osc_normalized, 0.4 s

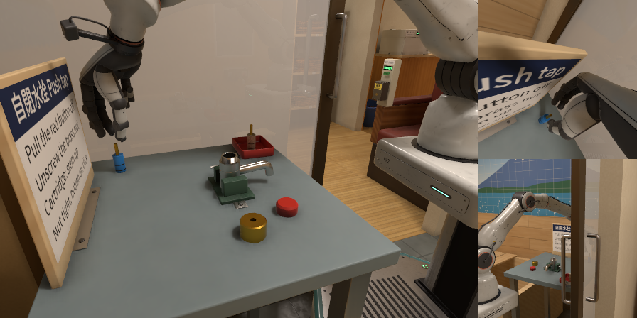R 833 -148 104, -1 0 -100, 65 -76 -1, 38, tips 21 37 177, 34 97 178, 9 96 178, -14 57 93, -30 56 84. Base. Camera 671 504 297, -18 -90 -40, -98 20 -1

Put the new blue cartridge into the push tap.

[0.003, -0.012, -0.173, 0.000, 0.000, 0.000, 0.52, 0.005, 0.014, 0.000, 0.000, -0.008, -0.006, 0.000, -0.012, -0.006, 0.000, 0.000, 0.000, 0.000, 0.000, 0.000, 0.000, 0.000, 0.000]
